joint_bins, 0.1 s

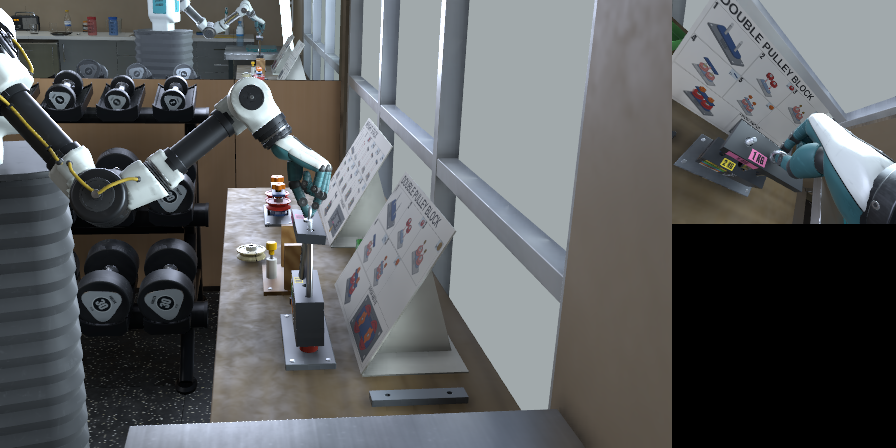R joints 31 28 95 9 -92 10, 536 -450 261, -5 -16 -99, 95 -30 0, 0, tips 16 45 123, 17 50 124, 6 45 63, -10 43 56, -22 42 51. Torso joints 447. Base. Camera 79 -1732 661, 35 89 -30, 93 -36 2

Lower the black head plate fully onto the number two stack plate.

128 129 128 130 128 126 0 128 128 128 128 128 128 128 128 128 128 128 128 128 128 128 128 128 128 128
